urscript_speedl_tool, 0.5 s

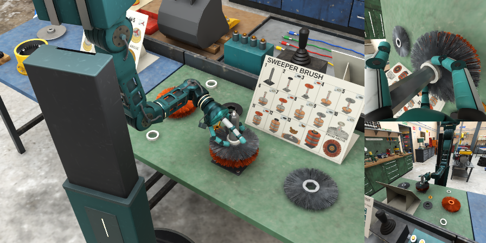R 104 1090 1114, 51 76 -41, -35 61 71, 113, tips 0 -87 152, 21 12 152, -72 42 153. Base. Camera 1217, -5 66 75, 100 7 0

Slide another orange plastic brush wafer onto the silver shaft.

speedl(in_tool([0.027, 0.020, -0.103, 0.00, -0.01, -0.01]), a=5)
rq_move(82)
set_thumb([0.000, 0.049, 0.001])
set_index([0.030, 0.018, 0.000])
set_middle([0.029, -0.017, -0.001])
set_base([0.000, 0.000, 0.000])
